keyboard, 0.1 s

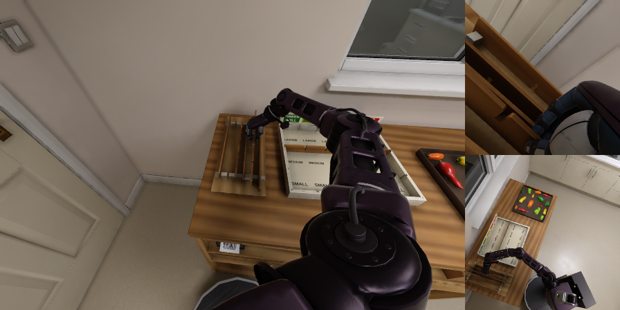R 89 510 535, 0 100 0, -100 0 9, 1, tips 14 34 104, 18 47 104, 4 48 106, -10 48 102, -23 54 92. Base. Head -34 49. Camera 584, 0 75 66, 100 0 0

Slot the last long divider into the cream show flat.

> d2 r24 s1 x1
